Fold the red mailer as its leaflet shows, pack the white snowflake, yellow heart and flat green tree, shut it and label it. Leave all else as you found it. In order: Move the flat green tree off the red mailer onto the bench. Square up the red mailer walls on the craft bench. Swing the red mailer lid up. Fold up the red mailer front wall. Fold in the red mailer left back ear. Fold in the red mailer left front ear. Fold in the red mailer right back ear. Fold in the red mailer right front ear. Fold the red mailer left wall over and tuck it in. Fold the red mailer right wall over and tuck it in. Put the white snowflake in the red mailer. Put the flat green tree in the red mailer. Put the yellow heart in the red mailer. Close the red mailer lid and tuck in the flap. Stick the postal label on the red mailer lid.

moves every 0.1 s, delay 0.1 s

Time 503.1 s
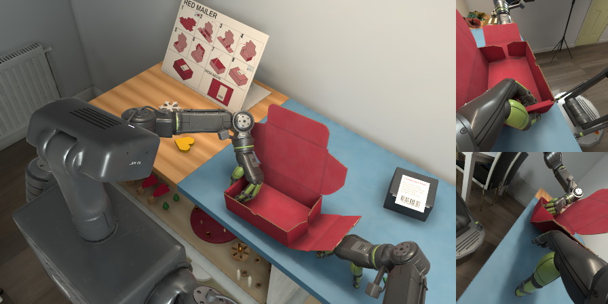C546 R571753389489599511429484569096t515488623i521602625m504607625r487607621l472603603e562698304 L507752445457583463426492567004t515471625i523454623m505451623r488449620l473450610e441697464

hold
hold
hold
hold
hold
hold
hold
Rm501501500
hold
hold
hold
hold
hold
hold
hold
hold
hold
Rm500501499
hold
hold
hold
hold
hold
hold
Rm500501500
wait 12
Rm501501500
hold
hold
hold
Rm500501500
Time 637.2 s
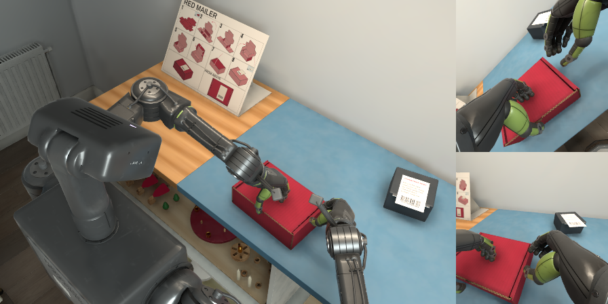C546 R561731416463579548572491569025t515532622i521569624m504573624r488573621l472575609e557708299 L529737429493600494421491439060t515491624i521416625m504416625r487415621l473413609e451672462

R525491516506493485500t499487504m500498502l500498500 L498499500m500499501
R524492516506492485500 L497488505500504501500
R525491516506492485500i500503500 L496477510499509502500
R525491515506493485500 L496478515499513503500
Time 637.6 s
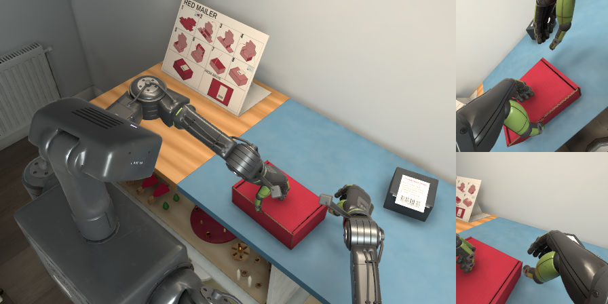C546 R574728423475582552559470575028t515526624i521568626m504569626r488570621l473572609e558708305 L528734430491599495419490443061t515491624i521415625m504415626r487415621l473413609e450671462

R524492515506493485500 L495487518500515503500e486490507
R525492515506493485500 L495492518499516503500
R525492515506493485500 L496493518499516504500
R525492515506492485500 L496494519500516504500
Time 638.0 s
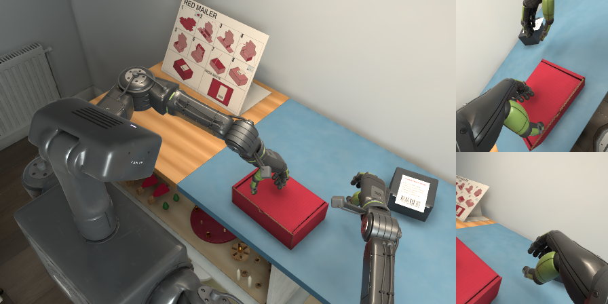C546 R586724430488581557542452577029t515525624i521569625m504569626r488570621l473572609e560707311 L527729438485599496408484463061t515491624i521415625m504415626r487415621l473413609e444667466

R525492515506492485500 L496494519500516503500
R525492514506493484500 L496494519499516503500
R525493512507494484500 L496494518499516504500
R527497505509496485500 L496494519500516504500
